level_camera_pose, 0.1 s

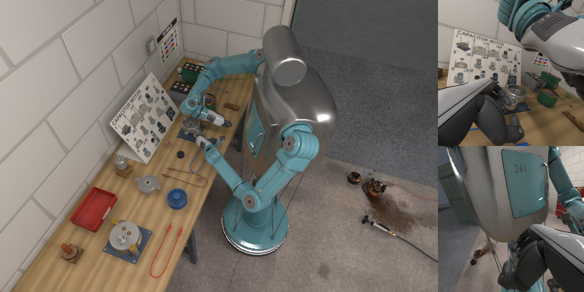R 61 1103 1024, 56 66 49, 66 0 -75, 14, tips 17 26 106, 17 67 108, 6 43 74. L -31 1190 984, 32 55 77, 92 1 -39, 14, tips 17 -27 106, 18 -67 108, 6 -43 74. Base. Camera 1323, 1 79 61, 100 -2 0
R515776506556566549566500425014t500500500i500500500m500500500 L492798496532555577592501461014t500500500i500500500m500500500 B500500500

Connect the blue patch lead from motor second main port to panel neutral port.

Ri500500499 L496808501534564569590501456014m500500501
